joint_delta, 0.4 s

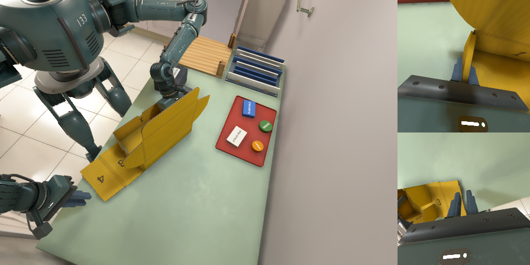R joints 74 60 -68 93 -82 75 -149, 521 -262 910, 20 43 -88, 3 -90 -43, 14. L joints 100 43 -107 117 59 -70 83, 507 157 888, 54 0 -84, 2 -100 1, 9. Torso joints 317. Base. Camera 804 -179 1554, -28 44 -85, 72 68 12

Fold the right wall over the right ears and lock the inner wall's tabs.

R433489521497564415481498 L465583530515504612497491 B500500500
